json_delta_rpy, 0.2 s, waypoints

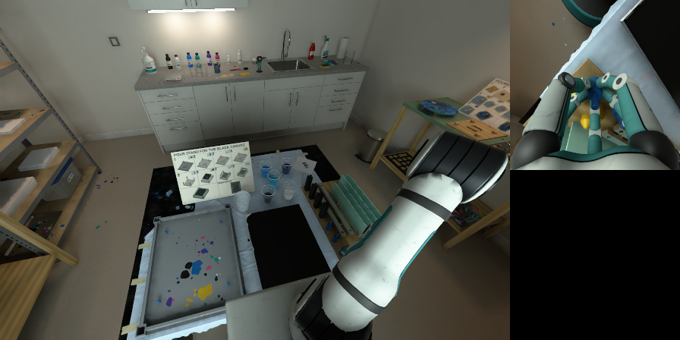R 235 -309 42, 0 0 -100, 99 -14 0, 19, tips 0 -17 146, 17 -6 146, 10 14 146, -10 14 146, -16 -5 146. Base. Camera 21 166 915, 70 -16 -70, -23 -97 0

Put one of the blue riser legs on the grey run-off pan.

{"arm": {"position": {"x": 0.0, "y": -0.1, "z": 0.0}, "grip": 0.02, "thumb": {"thumb_x": 0.0, "thumb_y": 13.2, "thumb_z": -7.7}, "index": {"index_x": -18.5, "index_y": 6.5, "index_z": -11.6}, "middle": {"middle_x": -11.5, "middle_y": -16.1, "middle_z": -11.4}, "ring": {"ring_x": 12.4, "ring_y": -15.9, "ring_z": -11.6}, "little": {"little_x": 18.4, "little_y": 6.0, "little_z": -11.7}}}
